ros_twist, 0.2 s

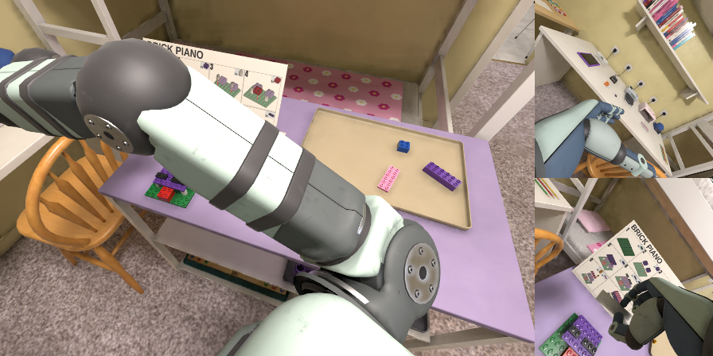R 614 -166 216, 2 -1 -100, 41 -91 1, 5, tips 14 26 91, 16 50 92, 5 38 54, -8 36 48. L 501 262 257, 78 -62 9, -61 -73 31, 81, tips 13 10 103, 18 -89 104, 3 -89 105, -11 -90 102. Base. Head -47 53. Camera 104 -52 589, 40 -44 -80, -74 -68 0

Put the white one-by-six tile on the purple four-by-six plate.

right_twist: {linear: {x: -0.069, y: 0.003, z: -0.232}, angular: {x: -0.06, y: 0.06, z: -0.05}}
right_gripper: {position: 0.000}
right_thumb: {thumb_x: 0.000, thumb_y: 0.000, thumb_z: 0.000}
right_index: {index_x: 0.000, index_y: 0.000, index_z: 0.000}
right_middle: {middle_x: 0.000, middle_y: 0.000, middle_z: 0.000}
right_ring: {ring_x: 0.000, ring_y: 0.000, ring_z: 0.000}
left_twist: {linear: {x: 0.001, y: -0.002, z: 0.000}, angular: {x: 0.00, y: 0.00, z: 0.00}}
left_gripper: {position: 0.081}
left_thumb: {thumb_x: 0.000, thumb_y: 0.000, thumb_z: 0.000}
left_index: {index_x: 0.000, index_y: 0.000, index_z: 0.000}
left_middle: {middle_x: 0.000, middle_y: 0.000, middle_z: 0.000}
left_ring: {ring_x: 0.000, ring_y: 0.000, ring_z: 0.000}
cmd_vel: {linear: {x: 0.000, y: 0.000}, angular: {z: 0.00}}
head: {pan: 0.00, tilt: 0.00}
